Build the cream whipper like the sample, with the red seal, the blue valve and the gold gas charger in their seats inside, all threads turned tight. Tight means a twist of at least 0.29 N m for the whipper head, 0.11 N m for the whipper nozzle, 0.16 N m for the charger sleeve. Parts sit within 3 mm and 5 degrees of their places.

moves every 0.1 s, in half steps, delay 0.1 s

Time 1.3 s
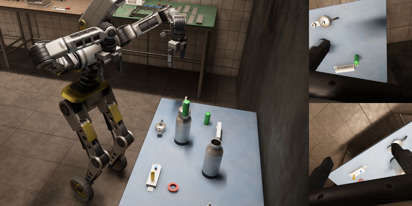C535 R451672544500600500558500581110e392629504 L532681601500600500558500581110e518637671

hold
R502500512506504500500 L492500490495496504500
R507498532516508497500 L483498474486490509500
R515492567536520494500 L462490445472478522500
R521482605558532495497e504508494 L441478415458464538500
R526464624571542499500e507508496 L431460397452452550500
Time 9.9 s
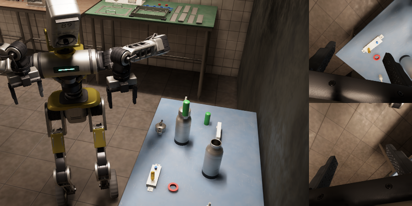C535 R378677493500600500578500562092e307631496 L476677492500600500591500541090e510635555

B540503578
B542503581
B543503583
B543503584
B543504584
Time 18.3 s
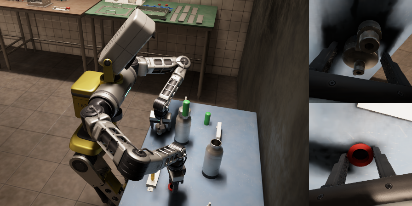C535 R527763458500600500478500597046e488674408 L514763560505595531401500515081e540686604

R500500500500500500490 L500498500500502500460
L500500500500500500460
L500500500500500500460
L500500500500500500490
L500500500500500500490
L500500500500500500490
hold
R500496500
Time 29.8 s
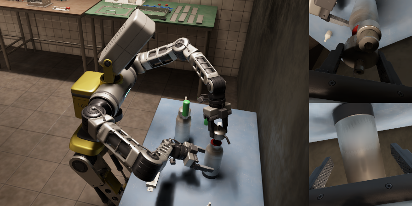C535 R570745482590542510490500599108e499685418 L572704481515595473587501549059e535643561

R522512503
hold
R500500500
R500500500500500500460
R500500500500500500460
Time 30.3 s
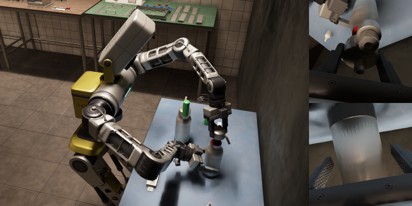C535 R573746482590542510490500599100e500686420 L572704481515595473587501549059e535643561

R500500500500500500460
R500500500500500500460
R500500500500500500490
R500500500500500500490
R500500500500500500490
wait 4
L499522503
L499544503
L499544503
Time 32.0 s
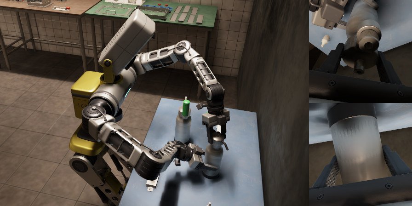C535 R574746482590542510490500599077e500686420 L572713481515595473587501549059e537647562

L500500500500494500500
L500502500500488500500
L498504501499480498500
L500504500500472500500e488482485
L500504500500464500500
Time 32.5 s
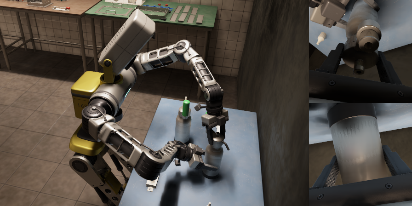C535 R574746482590542510490500599077e500686420 L572714481519595475579500561059e536645560

L500504500502460499500
L501504502502456499500
L501502502500456500500
L501502502500462500500
L501502502500470500500
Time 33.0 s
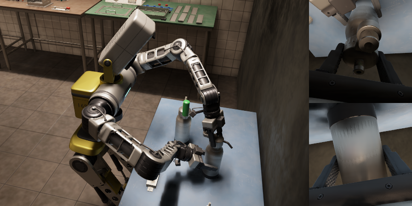C535 R574746482590542510490500599077e500686420 L572715482527595485550500586059e532641554

L501500502500482500500e490492489
hold
hold
hold
L500506500
L500510500
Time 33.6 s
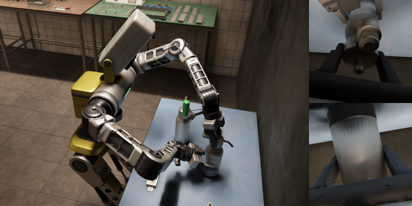C535 R574746482590542510489500599077e500686420 L572715482528595487543500590059e531641553

L498508501
hold
hold
L500506500
L500504500500500500510
hold
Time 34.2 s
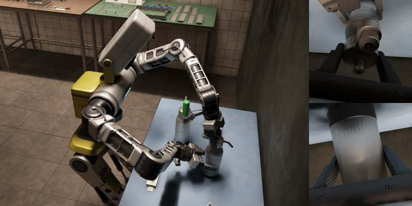C535 R574746482590542510489500599077e500686420 L572716482528595486543500590069e531641553

L501500502501500504500
L499500503508500516500
L496502501514500529500
L494504500519500536500
L494502500519500536460
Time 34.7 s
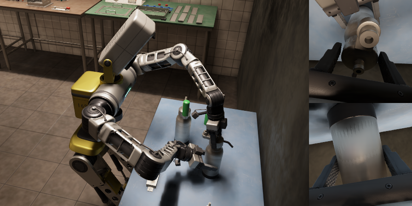C535 R574746482590542510490500599077e500686420 L572716482510599495543500590069e533649548

L496502501510500524460
L499502503503500509460
L498502501500500500490
L498502501500508500490
L500502500500548500490
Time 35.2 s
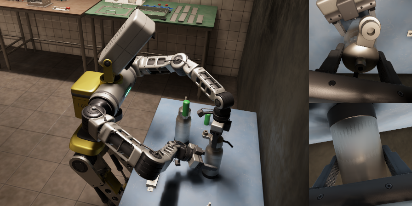C535 R573746482590542510490500599077e500687420 L571716482500600500545500589059e533654543

L500502500500592500500
L500502500500614500500
L500502500500618500500
L500502500500618500500e506508504
L500502500500618500500
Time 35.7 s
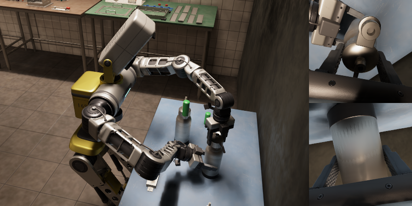C535 R573746482590542510490500599077e500686420 L571716482500600500599500512059e535657545

L498502501500618500500
L498502501500618500500e503504503
L498502501501618502500
L500502500501618502500
L498502501501618502500e503508501
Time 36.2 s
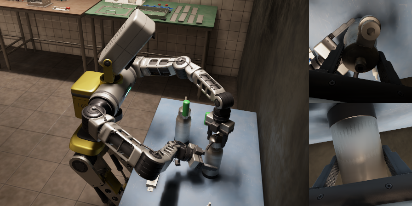C535 R573746482590542510489500599077e500686420 L571716482500600500556500417059e536660545

L498502501501618502500
L498502501500618500500
L499502503501618502500e501506504
L499502503501618502500
L498502501500610500510
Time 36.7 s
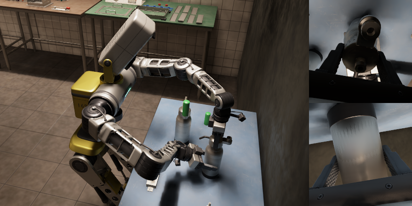C535 R573746483590542510489500599077e500686420 L571716482500600500453500412059e537661546

L498502501500568500500
L501500502500524500500
hold
L502500499500500500500
hold
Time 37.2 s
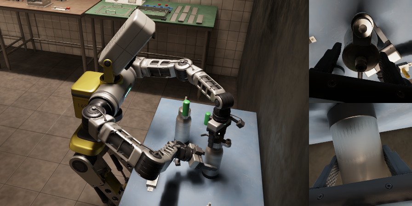C535 R573746482590542510489500599077e500686420 L571717482500600500428500430069e537662546

hold
hold
L499474498500474500500
L499448498500446500500e489470491
L499436498500422500500e483462489
L500440500500406500500e485466486
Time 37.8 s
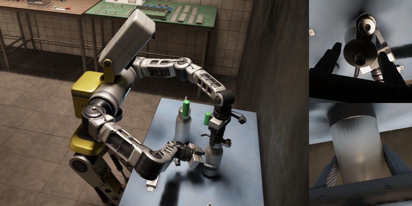C535 R573746482590542510489500599077e500686420 L571710482500600500449500414069e535658545

L500462500500398500500e489480493
L500488500500394500500e494490496
L501500502500392500500e499496498
L500500500500392500500
L500500500501392502500e495494498
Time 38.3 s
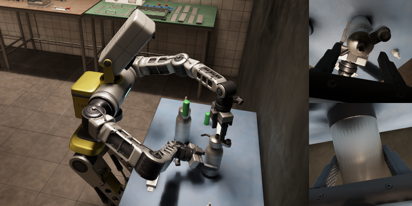C535 R573746482590542510489500599077e500686420 L571703482500600500541500409069e534655544

L500500500501392502500
L500500500500392500500
L500502500500394500500
L500500500500392500500e495492498
L500504500500392500500
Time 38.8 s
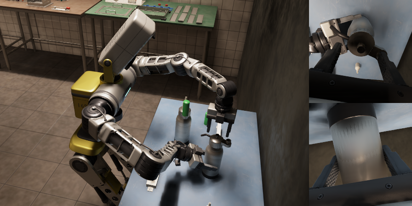C535 R573746482590542510489500599077e500686420 L571703482500600500599500485069e533653543

L500524500500394500500
L500548500500396500500e506508504
L500562500500412500500e508510504
L500560500500432500500e508514504
L500538500500462500500
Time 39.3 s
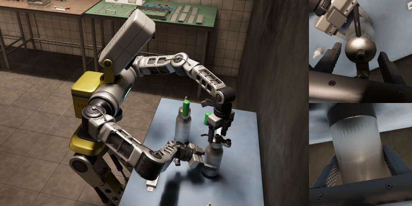C535 R573746482590542510489500599077e500686420 L571713482500600500573500568069e534655544

L500514500500486500460
L500500500500498500460
L500500500498502501460
L500500500500502500490
L500500500500508500490
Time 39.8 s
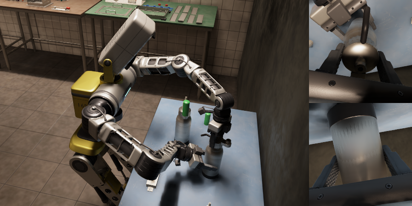C535 R573746482590542510490500599077e500686420 L571717482500600500565500576059e534656544

L500500500500546500490
L500500500498588501500
L500500500500608500500e503506503
L500500500500610500500
L499500498500612500500
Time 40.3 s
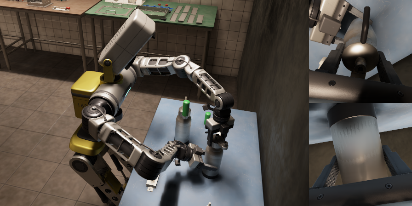C535 R573746482590542510490500599077e500686420 L571717482500600500598500522059e535658545

L500500500501612502500e501508502
L498500501501612502500
L498500501500612500500
L498500501500612500500e504506501
L498500501501610502500
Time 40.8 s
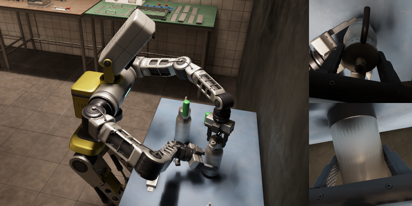C535 R573746482590542510490500599077e500686420 L571717482500600500569499427059e536660546

L498500501501612502500
L498500501500612500500e504506499
L498500501500612500500
L498500501502612499500
L500500500502612499500e499504498
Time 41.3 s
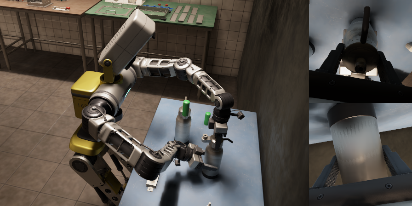C535 R573746482590542510489500599077e500687420 L571717482500600500472500404059e537662546

L500500500500604500511
L500500500500566500500
hold
hold
hold
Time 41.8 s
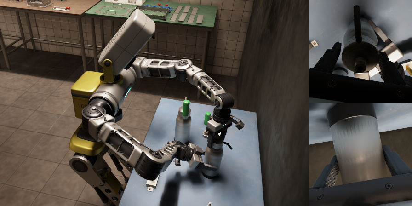C535 R573746482590542510489500599077e500686420 L571717482500600499423500437070e537663546

L500474500502474499500
L500446500500444500500
L500436500500420500500e486464490
L500442500500404500500e485466486
L500464500500394500500e490478489
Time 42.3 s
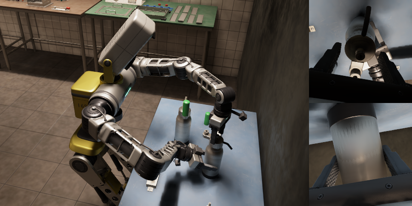C535 R573746482590542510490500599077e500686420 L571706482500600500458500409070e535656544

L500488500500392500500e494490496
L500500500500390500500e497494497
L500500500500390500500
L500500500500390500500
L500500500500390500500e497492499
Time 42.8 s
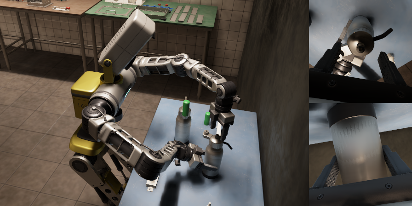C535 R573746482590542510490500599077e500686420 L571703482500600500554500416070e534655543

L500500500500390500500
L500500500500390500500
L500502500500388500500e495494498
L500504500500388500500
L500522500500390500500
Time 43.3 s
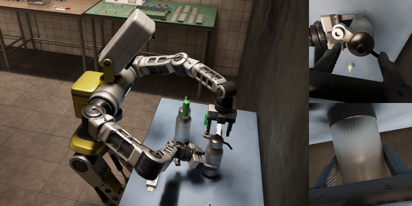C535 R573746482590542510489500599077e500686420 L571704482500600500600500503070e533653543

L500546500500394500500e504506505
L501562502500410500500
L500562500498430501500
L500540500498460501500
L500514500500486500460
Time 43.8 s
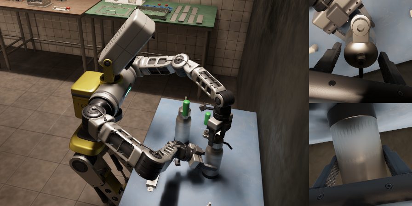C535 R573746482590542510489500599077e500686420 L571717482500600500567500575070e535656544

L500500500500500500460
L500500500500502500460
L500500500500500500490
L500500500500508500490
L500500500500546500490
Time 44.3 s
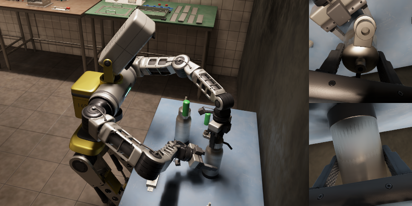C535 R573746482590542510490500599077e500686420 L571717482500600500565500576059e535657544

L500500500500588500500e502504499
L500500500500608500500
L499500498500612500500
L500500500500612500500e503506501
L500500500500612500500
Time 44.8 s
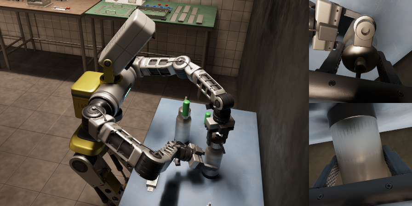C535 R573746482590542510490500599077e500686420 L571717482500600500600500501059e536659545

L499500498500612500500
L500500500500610500500e503506501
L498500501500610500500
L498500501500612500500
L499500498500612500500e501506502
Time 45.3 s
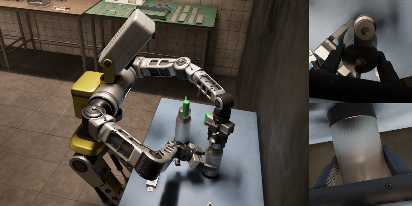C535 R573746482590542510490500599077e500686420 L571717482500600500552500415059e537661545

L500500500500612500500
L498500501500612500500
L498500501500612500500e503502501
L500500500500612500500
L500500500500604500511
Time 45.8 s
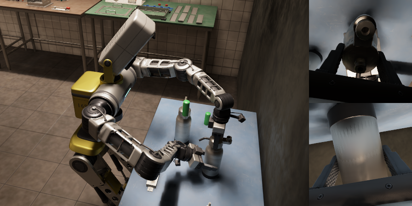C535 R573746482590542510489500599077e500686420 L571717482500600500453500412059e537662546

R500500500 L500500500501566502500
hold
L500500500500504500500
hold
hold
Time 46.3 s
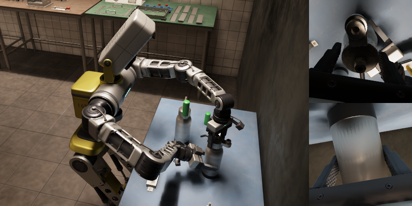C535 R573746482590542510490500599077e500686420 L571717482500600500422500437070e537663546

hold
L500472500500472500500
L500444500500442500500e489468491
L499434498500416500500e483462489
L500444500500400500500e487470487
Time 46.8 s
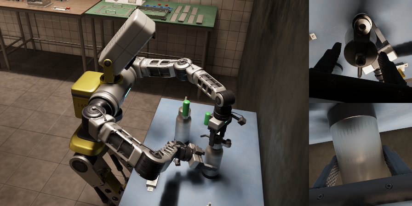C535 R573746482590542510490500599077e500686420 L571710482500600500443500418070e535658544

L500466500500392500500e491480493
L500488500500388500500e494490496
L500500500500386500500e497494499
L500502500500386500500
L500500500500386500500
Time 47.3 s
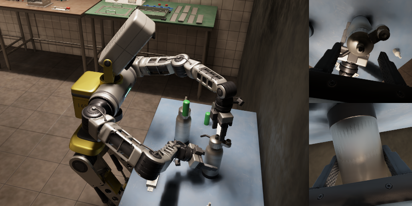C535 R573746482590542510490500599077e500686420 L571704482500600500540500408070e534655543

L501500502500386500500e497492497
L500500500500386500500
L500500500500386500500
L500500500501386502500e494494496
L498500501501386502500
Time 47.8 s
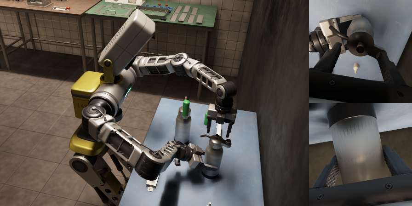C535 R573746482590542510490500599077e500686420 L571704482500600500599500490070e533654543

L497500499500388500500
L500504500500388500500e496492499
L500520500500386500500
L500542500500390500500
L500562500500406500500
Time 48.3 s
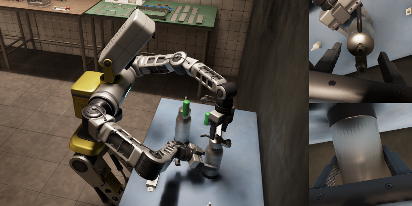C535 R573746482590542510490500599077e500686420 L571707482500600500558500581070e533653543

L501564502500428500500
L500542500500458500500e503508501
L500514500500486500460
L499500498500498500460
L500498500500500500460
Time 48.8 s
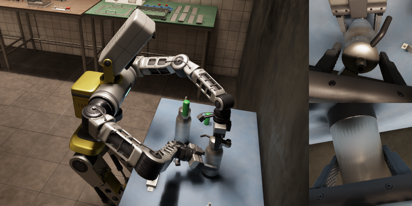C535 R573746482590542510490500599077e500686420 L571717482500600500518500598059e534656543

L500500500500500500490
L500500500500508500490
L500500500500548500490
L500500500500592500500
L500500500500612500500e503506503
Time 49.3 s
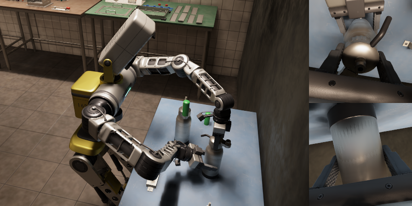C535 R573746482590542510490500599077e500686420 L571717482500600500541500591059e535657544

L500500500500614500500
L500500500500614500500
L500500500500614500500e503508503
L500500500500616500500
L499500498500616500500
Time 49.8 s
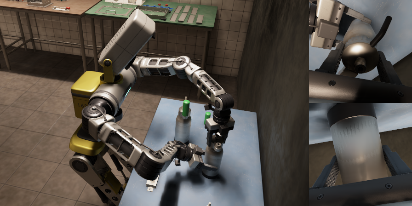C535 R573746482590542510490500599077e500686420 L571718482500600500600500509059e536659545

L500500500500614500500e503504501
L500500500500614500500
L500500500500616500500
L500500500500616500500e503508503
L500500500500614500500
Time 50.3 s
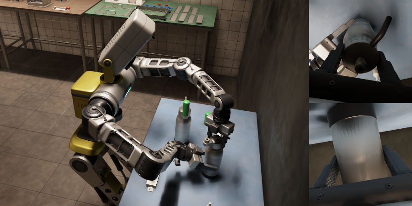C535 R573746482590542510490500599077e500686420 L571718482500600500556500417059e537661545

L500500500500614500500
L500500500501614502500e498504501
L498500501500616500500
L498500501500616500500
L500500500500606500510
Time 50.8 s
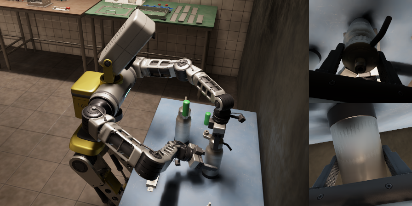C535 R573746482590542510489500599077e500686420 L571718482500600500454500411059e537663546

L500500500500566500500e501498496
L500500500500526500500
hold
hold
hold
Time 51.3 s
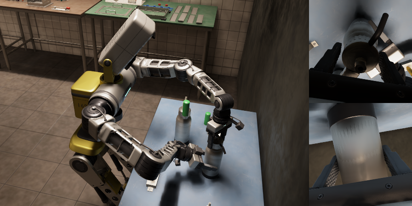C535 R573746482590542510490500599077e500686420 L571718482500600500423500437069e537663546

L500468500500490500500
L500438500500476500500
L498432501500454500500
L498448501500430500500
L500470500501408502500
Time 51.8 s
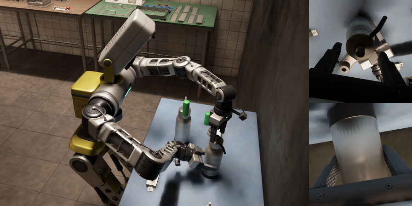C535 R573746482590542510490500599077e500686420 L571705482500600500448500415069e535657545

L500490500501394502500e493488492
L500502500500386500500e497490497
L500500500502384499500
L500500500500384500500
L500500500500386500500e497492499
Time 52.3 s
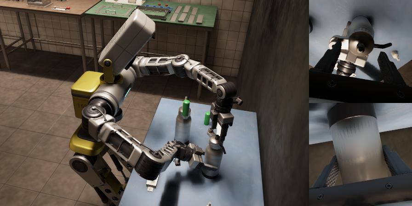C535 R573746482590542510490500599077e500686420 L571704482500600500546500411069e534656543

L501500502500386500500
L500500500500384500500
L500500500500384500500e495492498
L500500500500384500500
L500500500500384500500
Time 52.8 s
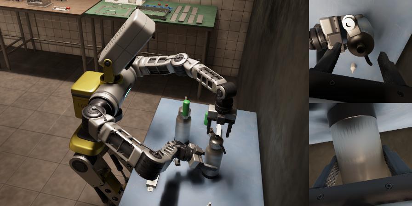C535 R573746482590542510490500599077e500686420 L571704482500600500600500498069e533654543

L500500500500386500500e495492498
L500500500500386500500
L500498500500384500500
L500500500500384500500e495490498
L500500500500386500500
